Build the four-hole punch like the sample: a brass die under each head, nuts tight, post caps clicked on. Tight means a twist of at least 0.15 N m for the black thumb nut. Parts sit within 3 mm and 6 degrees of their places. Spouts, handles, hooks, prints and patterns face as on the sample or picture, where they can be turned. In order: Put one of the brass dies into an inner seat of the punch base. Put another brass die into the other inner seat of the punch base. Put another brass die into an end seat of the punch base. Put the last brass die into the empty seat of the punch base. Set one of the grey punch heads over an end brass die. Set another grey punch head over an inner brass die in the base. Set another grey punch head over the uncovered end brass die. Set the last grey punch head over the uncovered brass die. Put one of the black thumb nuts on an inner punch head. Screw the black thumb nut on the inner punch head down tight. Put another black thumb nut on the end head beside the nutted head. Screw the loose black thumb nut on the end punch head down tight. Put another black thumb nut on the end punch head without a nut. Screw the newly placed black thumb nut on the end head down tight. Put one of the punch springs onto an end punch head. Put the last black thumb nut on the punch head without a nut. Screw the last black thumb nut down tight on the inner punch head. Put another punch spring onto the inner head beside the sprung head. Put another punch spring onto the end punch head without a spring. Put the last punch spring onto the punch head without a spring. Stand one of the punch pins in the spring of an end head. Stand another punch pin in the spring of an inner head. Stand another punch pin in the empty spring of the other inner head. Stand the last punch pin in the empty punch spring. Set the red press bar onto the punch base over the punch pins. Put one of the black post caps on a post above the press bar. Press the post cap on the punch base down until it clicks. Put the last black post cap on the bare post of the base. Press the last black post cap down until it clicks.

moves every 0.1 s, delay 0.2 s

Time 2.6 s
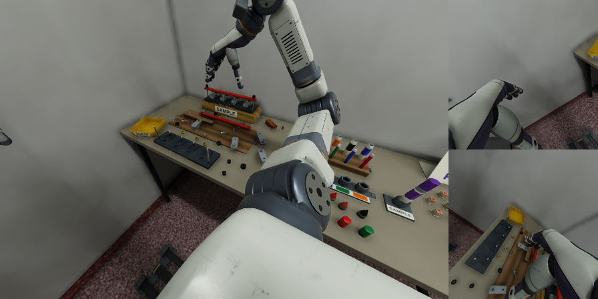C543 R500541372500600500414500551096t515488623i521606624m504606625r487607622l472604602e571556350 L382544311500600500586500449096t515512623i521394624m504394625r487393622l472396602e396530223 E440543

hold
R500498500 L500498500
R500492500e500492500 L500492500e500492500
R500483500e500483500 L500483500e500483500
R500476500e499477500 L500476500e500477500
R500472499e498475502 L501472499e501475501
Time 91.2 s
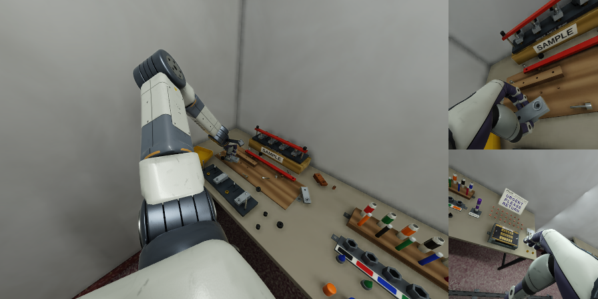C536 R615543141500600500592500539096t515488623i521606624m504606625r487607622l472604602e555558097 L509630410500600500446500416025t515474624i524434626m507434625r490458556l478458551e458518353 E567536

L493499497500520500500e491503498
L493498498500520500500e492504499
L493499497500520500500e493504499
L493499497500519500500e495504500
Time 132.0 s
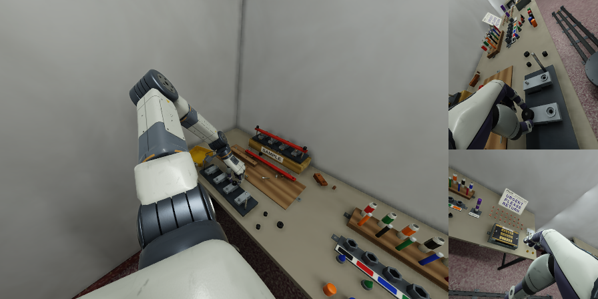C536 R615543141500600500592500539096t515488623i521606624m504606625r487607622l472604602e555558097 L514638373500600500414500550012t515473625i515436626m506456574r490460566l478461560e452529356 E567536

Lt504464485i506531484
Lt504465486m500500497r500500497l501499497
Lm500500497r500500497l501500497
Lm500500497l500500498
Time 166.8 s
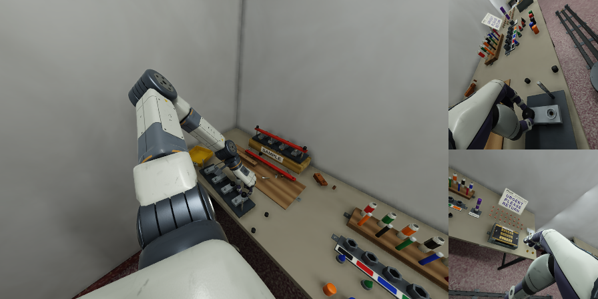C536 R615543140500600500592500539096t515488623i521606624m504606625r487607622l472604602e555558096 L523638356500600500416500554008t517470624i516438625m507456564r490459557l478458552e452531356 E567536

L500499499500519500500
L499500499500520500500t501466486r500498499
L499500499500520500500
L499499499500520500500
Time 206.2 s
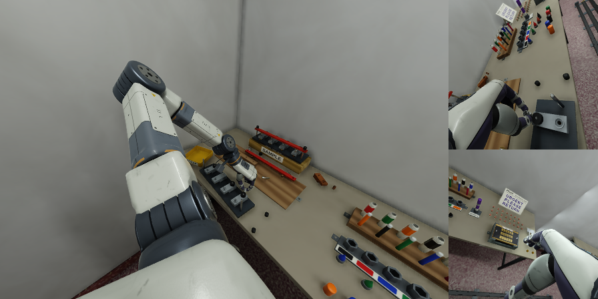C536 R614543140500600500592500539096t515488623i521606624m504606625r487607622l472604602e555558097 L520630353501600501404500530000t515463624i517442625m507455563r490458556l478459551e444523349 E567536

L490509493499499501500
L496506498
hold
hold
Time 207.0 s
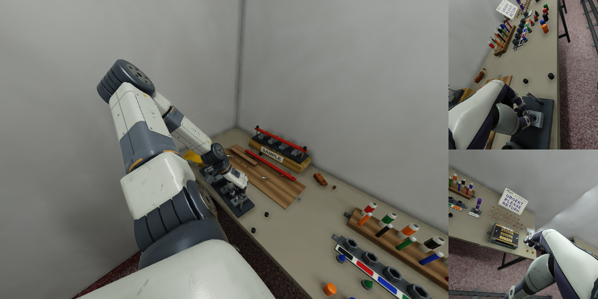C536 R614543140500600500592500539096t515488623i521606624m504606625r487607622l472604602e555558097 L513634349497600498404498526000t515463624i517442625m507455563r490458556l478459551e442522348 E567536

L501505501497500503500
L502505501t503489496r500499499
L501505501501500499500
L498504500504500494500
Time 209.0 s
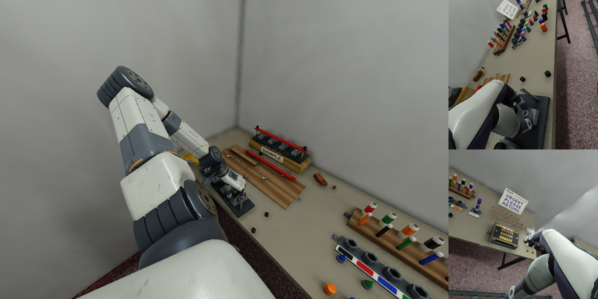C536 R614543140500600500592500539096t515488623i521606624m504606625r487607622l472604602e555558097 L512637348501600498403502526008t516469624i515436626m507456565r490460559l479460554e439526347 E567536

L500495500m500500502r500500502l501500502
L500488501m500500502r500500502
L500486501500499500500r500500502l501500502
L501492500m499500502r500500502l500500502e505489498
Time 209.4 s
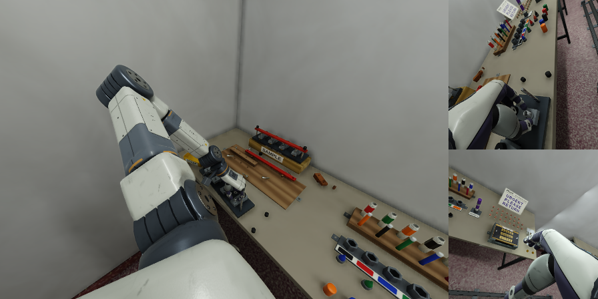C536 R614543140500600500592500539096t515488623i521606624m504606625r487607622l472604602e555558096 L512635349501600499403502526008t515470624i515436626m507457571r490460563l479461557e438525346 E567536

Lm499500502r500500502e511490502
Lm500500502r500500502e514490504
Ll500500501e513490503
Le513491503
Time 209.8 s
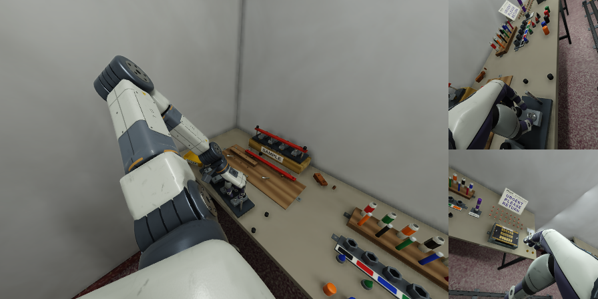C536 R614543140500600500592500539096t515488623i521606624m504606625r487607622l472604602e554558097 L512633349501600498403502525008t515470624i515436626m506457573r490460565l478461559e442520346 E567536

Le514491503
Le515491503
Le516491503
L501500501t500504500i500497500e516491502
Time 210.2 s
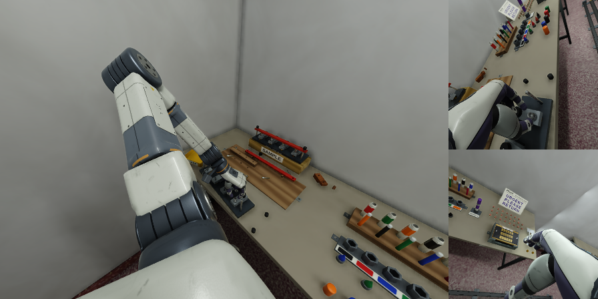C536 R614543140500600500592500539096t515488623i521606624m504606625r487607622l472604602e554559097 L512633349501600499403502525008t515470624i515436626m507457574r490460566l478461560e448517348 E567536

L506495513499495500500t500509500i500492500e515491501
L513489527498488500500t500508500e514491501
L517489534498483500500e511495502
L518493535498481500500e507500503
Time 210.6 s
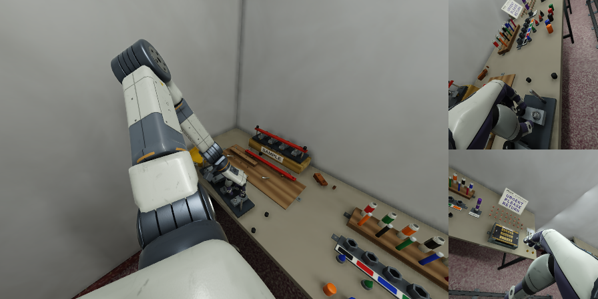C536 R614543140500600500592500539096t515488623i521606624m504606625r487607622l472604602e554559097 L515631354501600497402502518019t515477624i515430626m507457574r490460566l478461560e454513348 E567536

L516496533498481500500
L515497530499480500500
L513498527499480500500
L513498526498480500500
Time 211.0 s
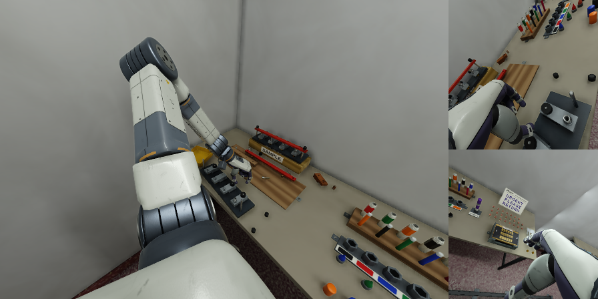C536 R614543140500600500592500539096t515488623i521606624m504606625r487607622l472604602e554558096 L522629367502600495401502490021t515478624i515428626m507457574r490460566l478461560e457513350 E567536

L512499525498480500500
L512500524499480499500
L511500522499481499500
L511499522499480499500
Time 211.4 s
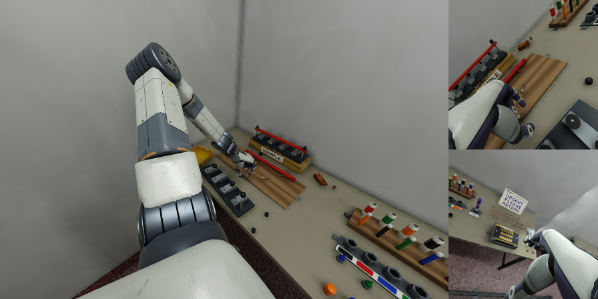C536 R614543140500600500592500539096t515488623i521606624m504606625r487607622l472604602e554558097 L527628378504600493408501462021t515478624i515428626m507457574r490460566l478461560e457516352 E567536

L510499522499480499500
L511500521499480499500
L511500521499481499500
L510500521498481499500
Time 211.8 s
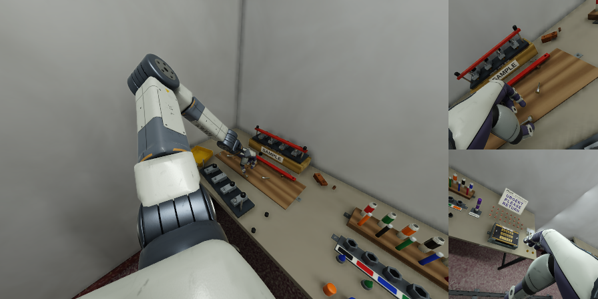C536 R614543140500600500592500539096t515488623i521606624m504606625r487607622l472604602e555559097 L532628387508599492422501437021t515478624i515428626m507457574r490460566l478461560e454523354 E567536

L510500521499480499500
L510500520499480499500
L510500520499481498500
L510500520499481498500
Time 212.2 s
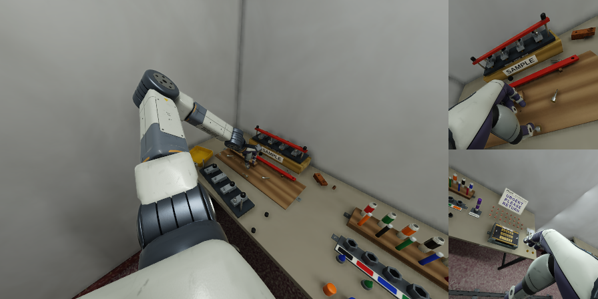C536 R614543140500600500592500539096t515488623i521606624m504606625r487607622l472604602e554558097 L536628395511599493443500418021t515478624i515428626m507457574r490460566l478461560e453532357 E567536

L510501521500480498500
L510502520500480499500
L510502520500480498500
L510501521500480498500
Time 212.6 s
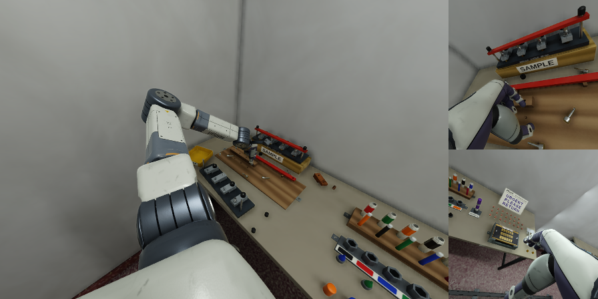C536 R614543140500600500592500539096t515488623i521606624m504606625r487607622l472604602e554559097 L540628404516599495468500405021t515478624i515428626m507457574r490460566l478461560e453546360 E567536

L511501522500480498500e509563501
L510502521500480499500e515565498
L510503521500480499500
L512503521501481498500
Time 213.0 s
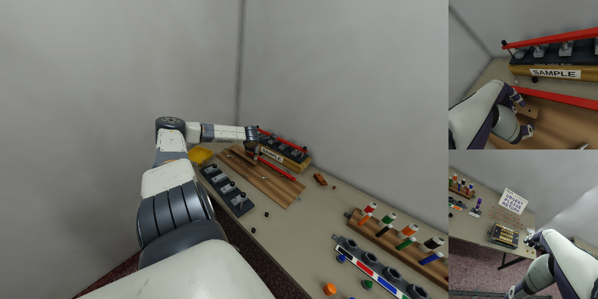C536 R614543140500600500592500539096t515488623i521606624m504606625r487607622l472604602e554559097 L545629413519598499497500400021t515478624i515428626m507457574r490460566l478461560e456570360 E567536

L513503522501481498500
L512504523501480498500
L513504525501480498500
L514506526501480499500
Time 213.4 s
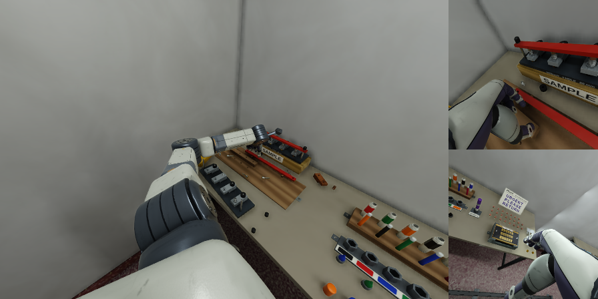C536 R614543140500600500592500539096t515488623i521606624m504606625r487607622l472604602e554559097 L550630422522598505525500403021t515478624i515428626m507457574r490460566l478461560e470586359 E567536

L515507529501480499500
L516510530501481498500
L515514529501483499500
L514519526502485499500
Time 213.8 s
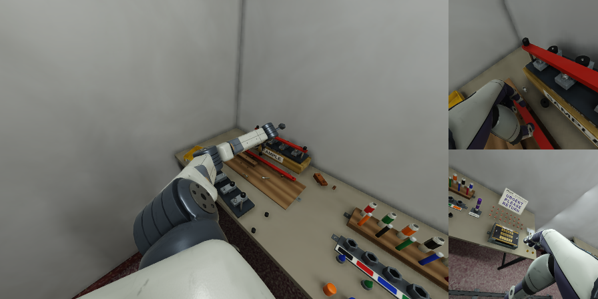C536 R614543140500600500592500539096t515488623i521606624m504606625r487607622l472604602e554559097 L556633434521597512551499414021t515478624i515428626m507457574r490460566l478461560e491592357 E567536

L509519518502489499500
L504516509502493500500
L500509504501497500500
hold
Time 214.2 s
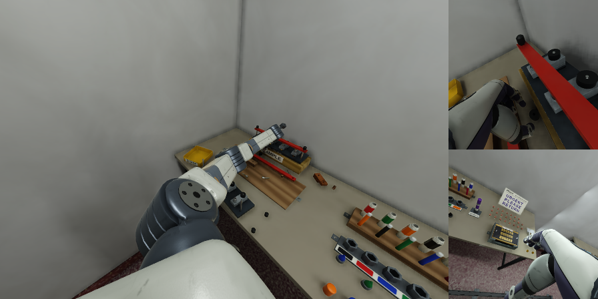C536 R614543140500600500592500539096t515488623i521606624m504606625r487607622l472604602e554558097 L560641442520597516564500423021t515478624i515428626m507457574r490460566l478461560e508589354 E567536

hold
hold
hold
hold
L499506502
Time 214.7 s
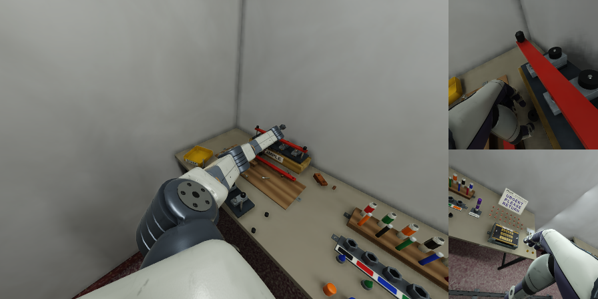C536 R614543140500600500592500539096t515488623i521606624m504606625r487607622l472604602e554559097 L560641442520597517565500424021t515478624i515428626m507457574r490460566l478461560e509589354 E567536

L499513503
L501516503
L503515503t500495500i500506500
L502511503
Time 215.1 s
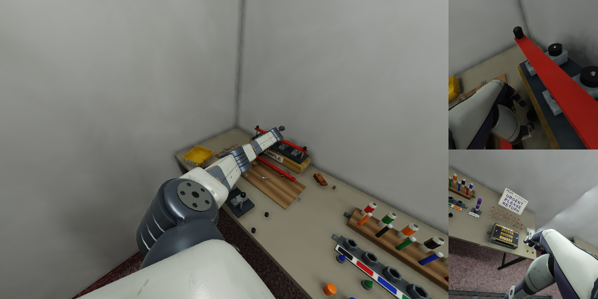C536 R614543140500600500592500539096t515488623i521606624m504606625r487607622l472604602e555559097 L560646443520597516565500424021t515478624i515428626m507457574r490460566l478461560e512589353 E567536

L502507501t500495500i500506500
L500504501t500496500i500506500
Lt500497500i500506500
Lt500499500i500506500
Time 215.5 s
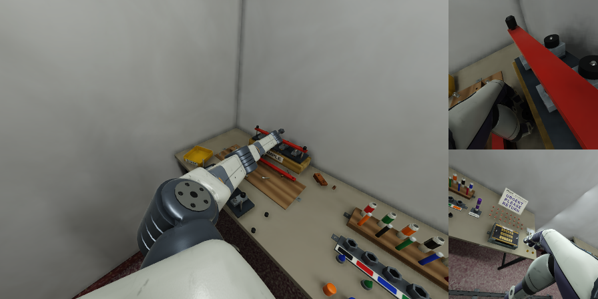C536 R614543140500600500592500539096t515488623i521606624m504606625r487607622l472604602e554559097 L561649444520597517565500424012t515473624i515435626m507457574r490460566l478461560e516588352 E567536

Lt500496499i500505498
Lt501491498i502508497m500500497r500500497l501500497
Lt501489497i502509497
Lt501488497i502510497m500500497r500500497
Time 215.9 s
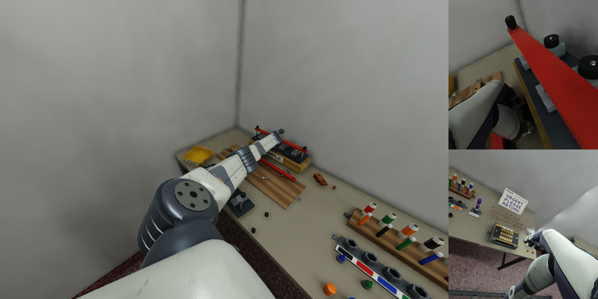C536 R614543140500600500592500539096t515488623i521606624m504606625r487607622l472604602e554559097 L561649444520597517565500424011t515473624i515438625m507457574r490460565l478461559e516588352 E567536

Li501510497m500500497r500500497l501499497
Li501511497m500500497
Lt501489497m500500497r500500497
L500498500t501488497i502512496m500500497r500500497l500500498
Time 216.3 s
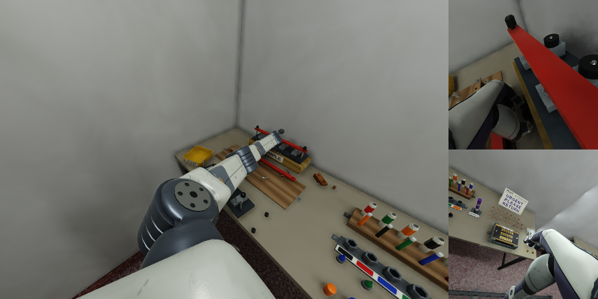C536 R614543140500600500592500539096t515488623i521606624m504606625r487607622l472604602e554559097 L561649444520597517565500424010t515472624i516438625m507456569r490460561l479460555e516588352 E567536

L500492500m500500497l500500498
L499484499m500500497r500499497l500500498
L494476495500502500500t501487497m500500497l500499498
L488471491500504500500i501512496
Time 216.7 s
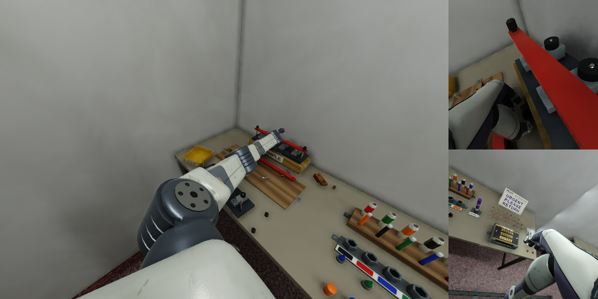C536 R614543140500600500592500539096t515488623i521606624m504606625r487607622l472604602e554559097 L561646443520597517565500424009t515472624i516439625m507456566r490459558l479460553e514588353 E567536

L480471486500507500500t501485496i502514496m500499498r499499499e446507512
L472476478500509500500t501483495i502516495l500499499e433503511
L465482472500511500500i503516494r499498499
L462487469499514500500t502483495
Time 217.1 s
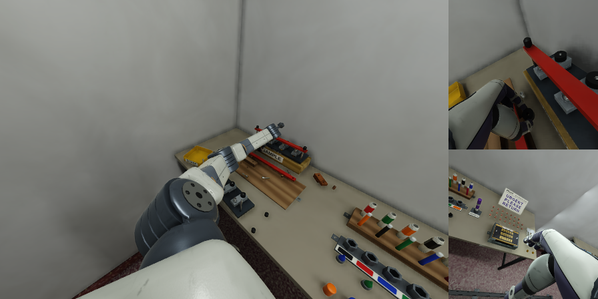C536 R614543140500600500592500539096t515488623i521606624m504606625r487607622l472604602e554559097 L553635438521597516558501419009t515471624i515439626m507456563r490458556l478459551e492591357 E567536

L462490469499515500500
L465492471499515500500e432449505
L469494474500514500500e447424507
L472496475499513500500
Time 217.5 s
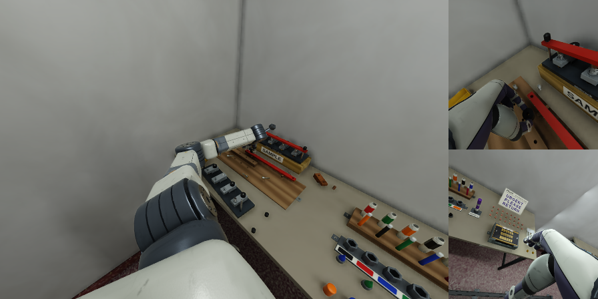C536 R614543140500600500592500539096t515488623i521606624m504606625r487607622l472604602e555559096 L538630425523597512541501409009t515471624i516439625m507455563r490457556l478458551e462581359 E567536

L472499474499513500500e484398499
L470499473498514500500e495407492
L464498472498514499500
L460499470499515500500
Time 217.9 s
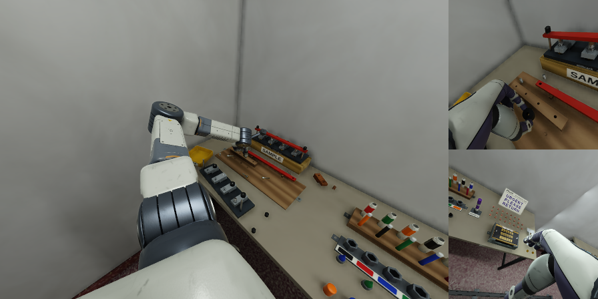C536 R614543140500600500592500539096t515488623i521606624m504606625r487607622l472604602e554559097 L526630414525597507522501403009t515471624i516439625m507455563r490457556l478458551e453542359 E567536

L457501467499514500500
L456502465499514500500
L460504467499512500500
L464506470499509500500
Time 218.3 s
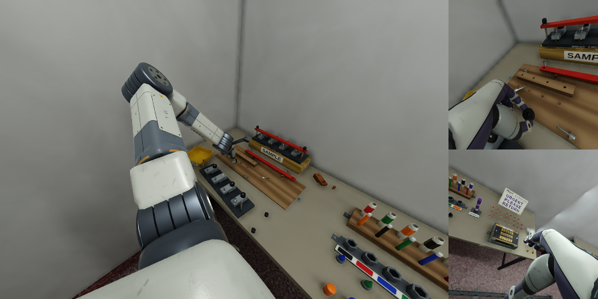C536 R614543140500600500592500539096t515488623i521606624m504606625r487607622l472604602e554559097 L509630401526597501502501400009t515471624i516439625m507455563r490457556l478458551e448523351 E567536

L474508479500505500500
L484509488500503501500
L493507495
hold
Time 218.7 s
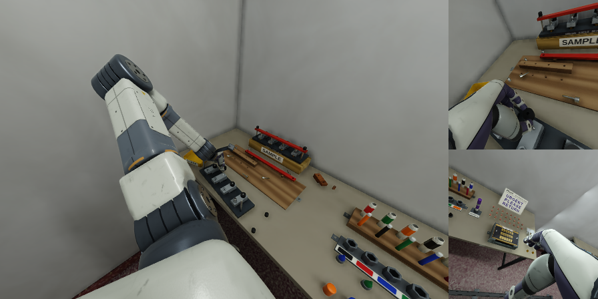C536 R614543140500600500592500539096t515488623i521606624m504606625r487607622l472604602e554559097 L498632392526597499493501400009t515471624i516439625m507455563r490457556l478458551e439521345 E567536

hold
hold
hold
L500501499
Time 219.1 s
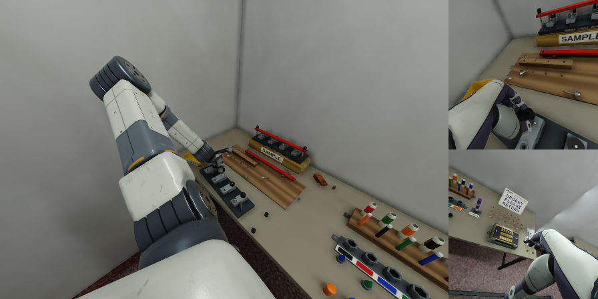C536 R614543140500600500592500539096t515488623i521606624m504606625r487607622l472604602e554559097 L497633391525597498492500400009t515471624i516439625m507455563r490457556l478458551e439521345 E567536

L500502497
L501503495
L500503494
L500503494
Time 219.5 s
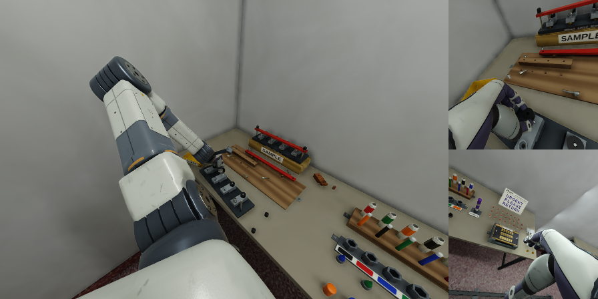C536 R614543140500600500592500539096t515488623i521606624m504606625r487607622l472604602e554559096 L497634390525597498492500400009t515471624i516439625m507455563r490457556l478458551e439522345 E567536

L500504496
L500506498
L500506500
L500506501
